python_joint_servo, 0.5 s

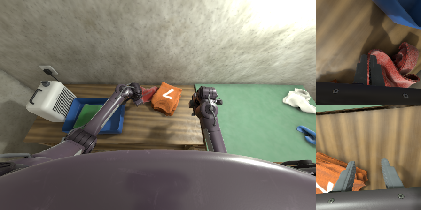R joints -5 4 -7 111 14 -97 -96, 444 -211 152, 14 0 -99, -99 0 -14, 44. L joints 25 14 -32 69 -39 -73 10, 558 157 58, 22 16 -96, 79 55 27, 3. Torso joints 845. Base. Head 0 60. Camera 122 0 779, 50 0 -87, 0 -100 0
right.servo_j([-0.094, 0.067, -0.127, 1.935, 0.248, -1.698, -1.675])
right.gripper.move(0.044)
left.servo_j([0.439, 0.248, -0.555, 1.206, -0.677, -1.280, 0.175])
left.gripper.move(0.003)
torso.move(0.845)
base.move(0.000, 0.000, 0.000)
head.move(-0.001, 1.048)

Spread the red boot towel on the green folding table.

left.servo_j([0.373, 0.322, -0.570, 1.398, -0.702, -1.320, 0.194])
left.gripper.move(0.000)
head.move(0.000, 1.047)
